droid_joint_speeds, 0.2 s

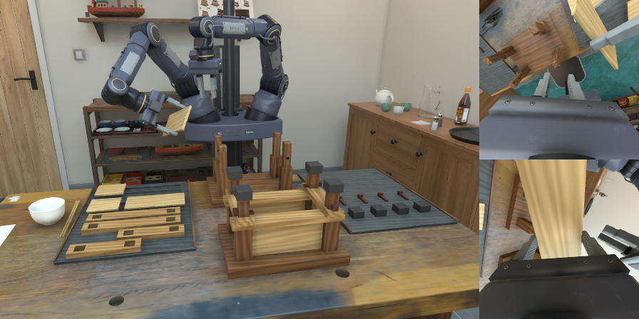R joints 20 42 -9 71 35 97 115, 491 -260 292, -16 86 -49, -46 37 80, 87. L joints -38 58 23 51 -31 95 25, 449 -150 371, -4 7 -100, -54 -84 -3, 35. Torso joints 568. Base. Camera 1673 -254 562, -93 17 -34, 18 98 0

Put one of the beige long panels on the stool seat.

[0.32, -0.08, 0.19, 0.62, 0.67, -0.27, 0.33, 0.29, -0.21, -0.35, -0.04, 0.45, 0.19, -0.30, 1.03, 0.68, -0.003, 0.000, 0.000, 0.00]
